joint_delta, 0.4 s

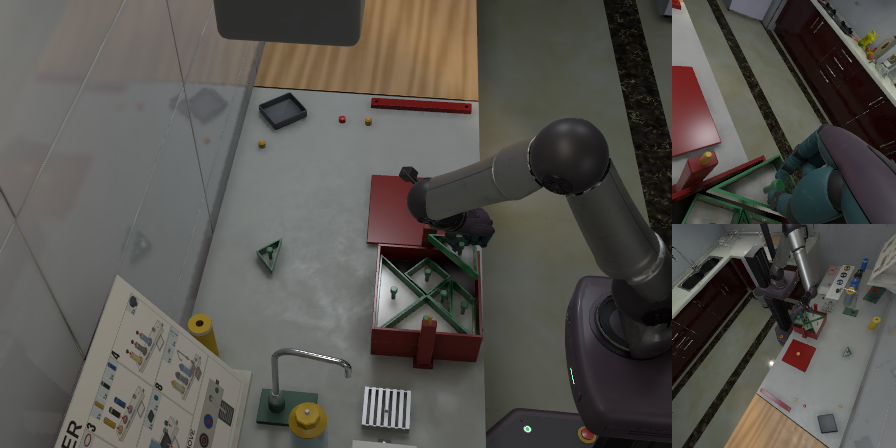R joints -4 34 -30 114 -19 57 133, 337 -215 173, 0 0 -100, -80 -59 0, 3, tips 16 34 124, 16 59 126, 7 45 62, -10 43 55, -22 42 51. Torso joints 745. Base. Camera 482 761 1363, 7 -64 -76, -99 -10 0

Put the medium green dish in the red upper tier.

R509550510502515452513497t501509498i501491497m500500500r500500500l501499500 B500500500
